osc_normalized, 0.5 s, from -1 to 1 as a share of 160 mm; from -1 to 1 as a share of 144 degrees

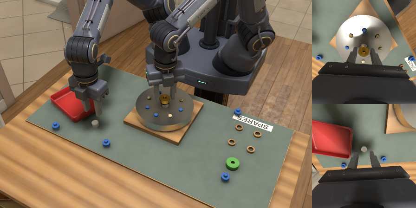R 607 -135 80, 0 0 -100, 0 100 0, 35. L 457 40 92, 0 0 -100, -67 74 0, 40. Base. Camera 1171 414 822, -63 -36 -69, -49 87 -1

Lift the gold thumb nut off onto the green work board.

[0.000, 0.000, 0.000, 0.000, 0.000, 0.000, 0.37, 0.002, -0.001, 0.001, 0.000, 0.000, -0.446, 0.28, 0.000, 0.000, 0.000]
